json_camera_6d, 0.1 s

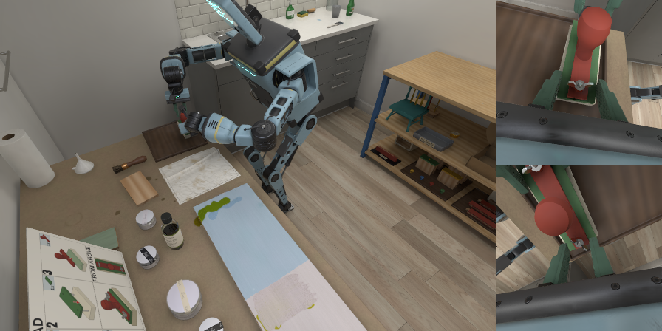R -338 -265 1442, 4 73 68, -97 18 -13, 30. L -290 -178 1394, -31 1 95, 90 -33 29, 51. Base. Camera 845, -4 -73 -68
{"right": {"position": [-0.338, -0.265, 1.442], "rotation": [0.219, 0.656, -0.722, -0.975, 0.177, -0.135], "gripper": 0.030}, "left": {"position": [-0.290, -0.178, 1.394], "rotation": [-0.316, -0.945, -0.087, 0.898, -0.327, 0.294], "gripper": 0.051}, "base": [0.000, 0.000, 0.000]}

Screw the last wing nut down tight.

{"right": {"position": [-0.337, -0.265, 1.442], "rotation": [0.645, 0.499, -0.579, -0.763, 0.463, -0.451], "gripper": 0.030}, "left": {"position": [-0.290, -0.179, 1.393], "rotation": [-0.316, -0.945, -0.087, 0.898, -0.327, 0.295], "gripper": 0.041}, "base": [0.000, 0.000, 0.000]}
